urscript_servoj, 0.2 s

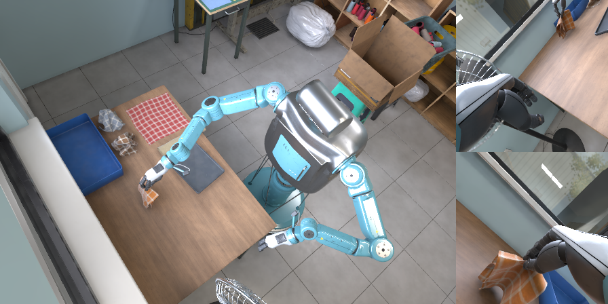R joints 64 37 -56 73 15 -36 50, 746 -285 136, 50 0 -87, 87 0 50, 0, tips 13 38 125, 21 49 125, 5 51 125. L joints 50 68 -57 132 35 -56 49, 472 230 118, 16 -5 -99, -93 34 -17, 30, tips 15 -24 124, 22 -69 125, 4 -70 125. Torso joints 255. Base. Camera 948 261 1505, -39 -31 -87, -78 61 13
servoj([1.1252, 0.6490, -0.9720, 1.2747, 0.2694, -0.6299, 0.8760]) # right
rq_move(255) # right
set_thumb([0.013, 0.038, 0.125]) # right
set_index([0.021, 0.049, 0.125]) # right
set_middle([0.005, 0.051, 0.125]) # right
servoj([0.8724, 1.1925, -0.9927, 2.2997, 0.6073, -0.9709, 0.8488]) # left
rq_move(176) # left
set_thumb([0.015, -0.024, 0.124]) # left
set_index([0.022, -0.069, 0.125]) # left
set_middle([0.004, -0.070, 0.125]) # left
set_torso([0.255])
set_base([0.000, 0.000, 0.0000])

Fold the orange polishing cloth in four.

servoj([1.0950, 0.6564, -0.9585, 1.2966, 0.2320, -0.6247, 0.8999]) # right
set_thumb([0.018, 0.069, 0.112]) # right
set_index([0.019, 0.031, 0.117]) # right
set_middle([0.005, 0.043, 0.121]) # right
rq_move(175) # left
set_thumb([0.015, -0.025, 0.124]) # left
set_index([0.021, -0.068, 0.125]) # left
set_middle([0.004, -0.069, 0.125]) # left
set_base([0.000, 0.000, 0.0001])
